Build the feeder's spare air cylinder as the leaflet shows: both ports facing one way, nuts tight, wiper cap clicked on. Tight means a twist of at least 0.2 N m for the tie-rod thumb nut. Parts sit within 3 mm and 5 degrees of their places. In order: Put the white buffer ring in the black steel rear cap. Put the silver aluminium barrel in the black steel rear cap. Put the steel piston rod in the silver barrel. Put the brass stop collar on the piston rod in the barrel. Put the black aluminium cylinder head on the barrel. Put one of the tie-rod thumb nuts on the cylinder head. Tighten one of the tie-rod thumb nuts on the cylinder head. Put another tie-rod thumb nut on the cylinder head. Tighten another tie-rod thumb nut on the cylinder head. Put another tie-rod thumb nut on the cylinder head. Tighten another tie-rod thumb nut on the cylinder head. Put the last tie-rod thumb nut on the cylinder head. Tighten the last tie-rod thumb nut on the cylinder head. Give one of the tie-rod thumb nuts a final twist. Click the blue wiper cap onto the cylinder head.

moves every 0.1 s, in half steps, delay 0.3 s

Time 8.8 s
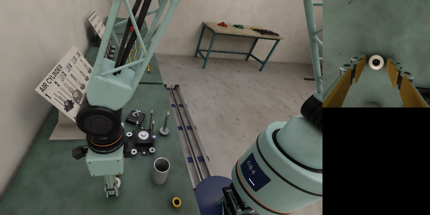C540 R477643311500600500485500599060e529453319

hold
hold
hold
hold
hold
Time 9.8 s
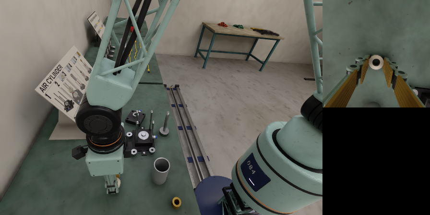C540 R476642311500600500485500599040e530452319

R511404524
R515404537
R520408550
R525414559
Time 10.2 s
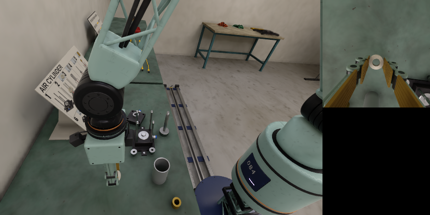C540 R478625313499600500485500599040e541441322

R527424569
R531434578
R534444585
R536450589
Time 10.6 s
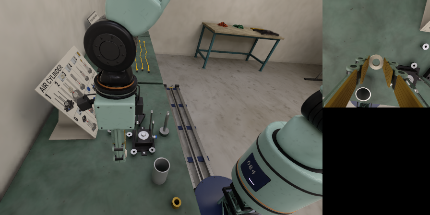C540 R483606325499600499485501599040e556428331

R536460594
R538472595
R538492593
R534508585
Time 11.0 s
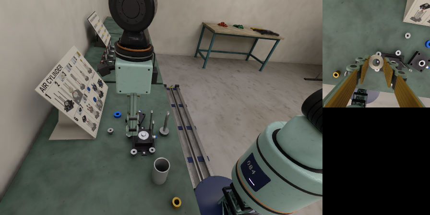C540 R490595344499600498485501599040e568421341

R522524558
R511528528
R503520507
R501508502
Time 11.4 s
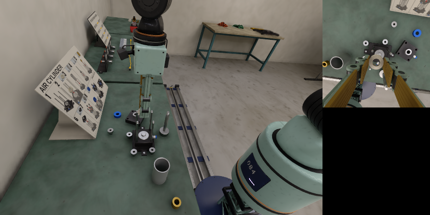C540 R497596361499600498485502599040e571420350

hold
hold
R500516500
R498536501
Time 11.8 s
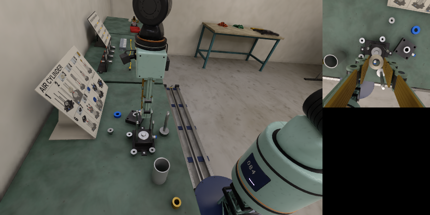C540 R498598362500600500485500599040e569421350

R499564503
R501582502
R500590500
R500588500
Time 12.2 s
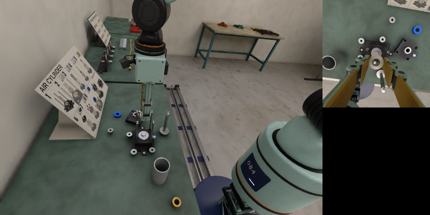C540 R498608362501600500485500599040e563424351

R500576500
R500562500
R500540500
R500524500
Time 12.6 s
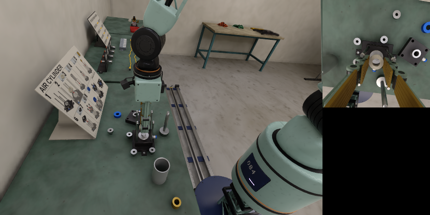C540 R497625362501600500485500599040e549434354

R502516499
R500514500
hold
R500502500
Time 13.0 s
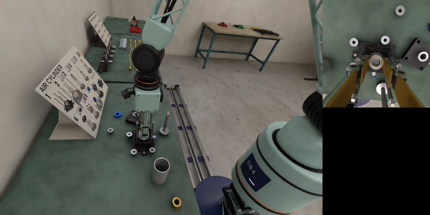C540 R498631362500600500485500599040e544439354

hold
R500502500
R500502500500500500512
hold
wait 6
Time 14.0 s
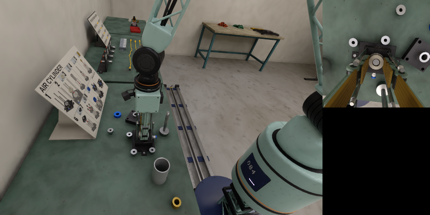C540 R498632362500600500485500599040e543439355

hold
hold
R500486500
R500470500
R500442500
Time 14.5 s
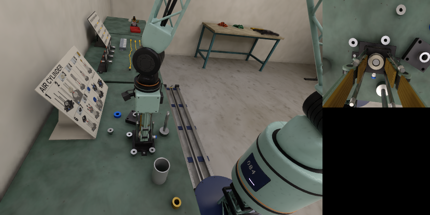C540 R497632362500600500485500599052e543439355

R498420501
R500404500
R502402499
R502414495
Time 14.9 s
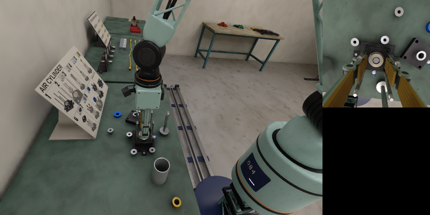C540 R497624362500600500485500599052e552432353

R507428486
R517450459
R529464434
R539474416
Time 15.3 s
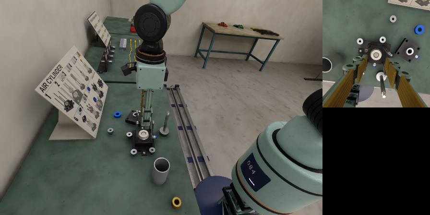C540 R498604362499600500485500599052e567422350

R543482410499500498523
R543492406
R543504406
R543522410
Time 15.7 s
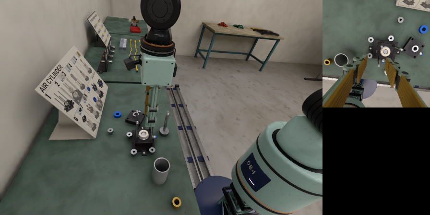C540 R504596347499600501485499599052e577416340

R540540418
R530562436
R520572458
R511564480
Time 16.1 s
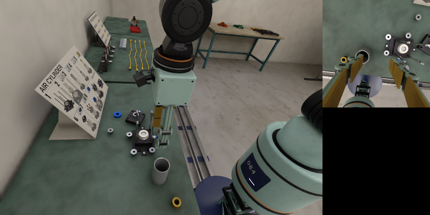C540 R514598328499600502485498599075e578416330

R506542493
R504518498
R500506500
hold
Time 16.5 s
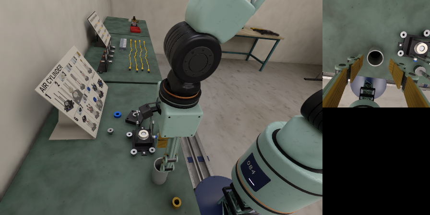C540 R517612320500600501485499599075e568421326

hold
R500516500
R500534500
R500554500
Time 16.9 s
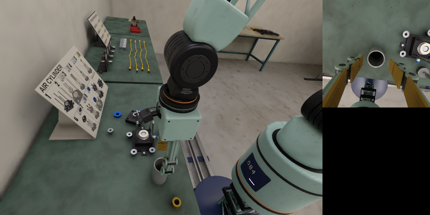C540 R517613320500600500485500599075e567422326

R500558500
R500550500
R500532500
R502512499
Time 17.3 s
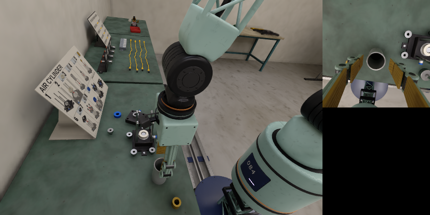C540 R517621320500600500485500599075e558428325

hold
hold
R500500500500500500471
hold
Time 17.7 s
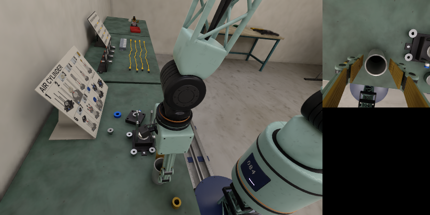C540 R517627320500600500485500599075e554430325

hold
hold
hold
hold
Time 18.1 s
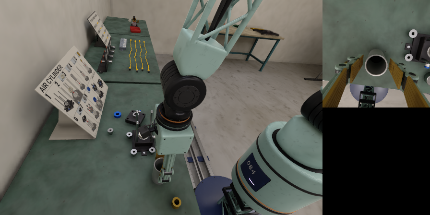C540 R517627320500600500485500599071e554431325

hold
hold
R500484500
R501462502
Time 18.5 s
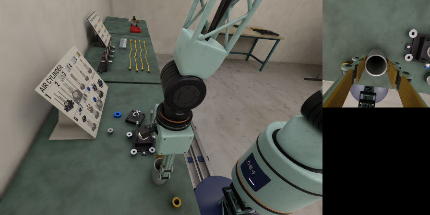C540 R517627320500600500485500599055e554431325

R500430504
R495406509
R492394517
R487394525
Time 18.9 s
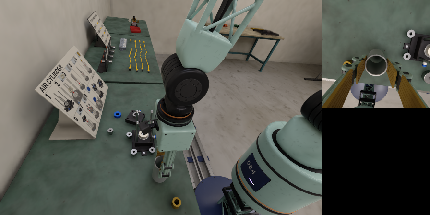C540 R517617321499600500485500599057e561425326

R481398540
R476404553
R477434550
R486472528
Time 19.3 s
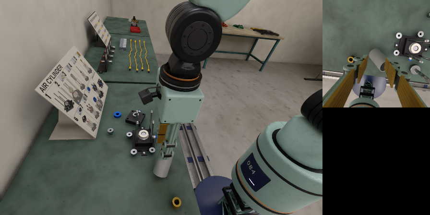C540 R515596326499600500485500599046e581414331

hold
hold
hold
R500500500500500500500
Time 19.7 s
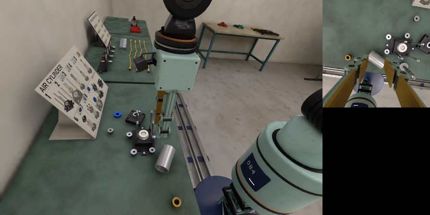C540 R511588332500600499485501599046e586412335

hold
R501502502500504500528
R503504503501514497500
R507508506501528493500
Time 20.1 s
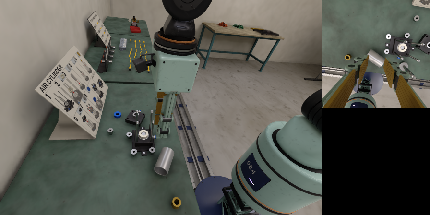C540 R512588332500600499485501599046e586412335

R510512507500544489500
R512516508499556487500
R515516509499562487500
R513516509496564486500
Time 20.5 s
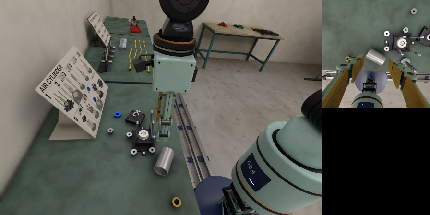C540 R513589333504600499505501600074e584413335

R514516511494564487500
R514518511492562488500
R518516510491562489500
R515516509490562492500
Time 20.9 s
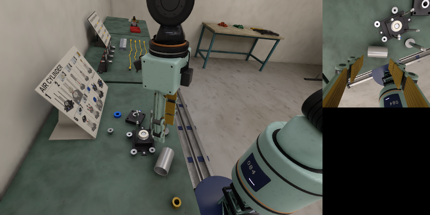C540 R516594336513599491556500583074e578416339

R513518509490562492500
R513516509488562492500
R513516509487562495500
R516516510486562498500
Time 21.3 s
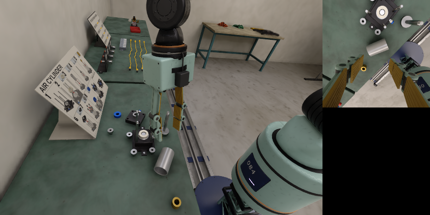C540 R519597337512597478588500548074e575418346

R516520510486562498500
R513526509487560499500
R512532508487554501500
R510540507490548502500
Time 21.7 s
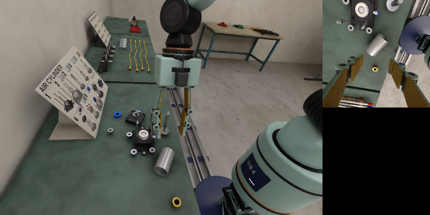C540 R522601339503594466600500508074e575418354

R505556506495538502500
R506570504496526502500
R503576503498514501500
R502572504
